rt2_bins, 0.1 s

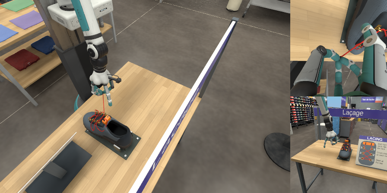R 502 -218 164, 6 -20 -98, -56 -82 14, 3, tips 0 -9 132, 90 -29 145, 7 8 134, -6 8 134, -90 -29 145. Base. Camera 1028 -482 849, -39 46 -80, 76 65 0

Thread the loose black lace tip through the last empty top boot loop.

0 121 135 124 131 132 127 255 128 128 128 128 128 128 128 128 128 128 128 128 128 128 128 128 128 128
